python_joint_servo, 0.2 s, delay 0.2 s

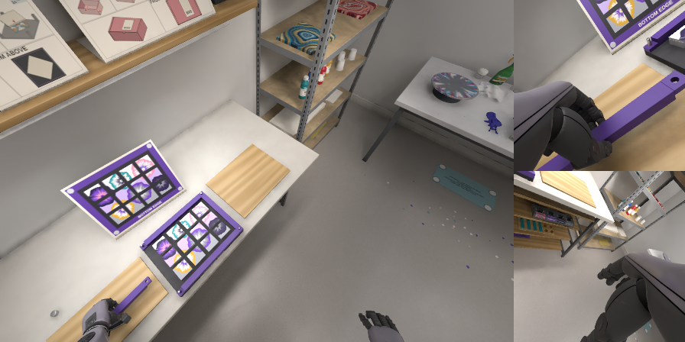R joints -50 14 133 0 -47 0, 213 -319 182, 0 -16 -99, 98 18 -3, 96, tips 15 -12 123, 26 105 124, 5 106 125, -16 106 122, -40 102 103. L joints -51 26 94 -34 -39 109, 111 491 55, 0 0 -100, -49 -87 0, 18, tips 15 -31 124, 22 -64 125, 5 -64 125, -12 -41 58, -27 -39 53. Torso joints 787. Base. Camera 228 14 956, 52 11 -85, 21 -98 0
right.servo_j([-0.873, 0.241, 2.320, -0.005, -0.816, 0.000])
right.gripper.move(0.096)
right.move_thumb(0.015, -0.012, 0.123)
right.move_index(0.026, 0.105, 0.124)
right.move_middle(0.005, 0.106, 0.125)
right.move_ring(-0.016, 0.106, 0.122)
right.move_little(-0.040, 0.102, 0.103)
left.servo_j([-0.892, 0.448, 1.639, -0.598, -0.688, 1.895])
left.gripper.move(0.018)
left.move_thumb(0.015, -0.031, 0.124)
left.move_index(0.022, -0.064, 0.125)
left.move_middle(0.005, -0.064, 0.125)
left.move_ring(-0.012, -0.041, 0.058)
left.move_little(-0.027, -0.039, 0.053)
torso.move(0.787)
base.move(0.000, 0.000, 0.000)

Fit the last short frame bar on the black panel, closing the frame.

right.servo_j([-0.872, 0.242, 2.320, -0.005, -0.817, 0.002])
left.servo_j([-0.762, 0.364, 1.806, -0.437, -1.107, 1.873])
left.gripper.move(0.003)
left.move_thumb(0.019, -0.061, 0.111)
left.move_index(0.021, -0.048, 0.119)
left.move_middle(0.005, -0.048, 0.118)
left.move_ring(-0.012, -0.042, 0.057)
left.move_little(-0.027, -0.040, 0.051)
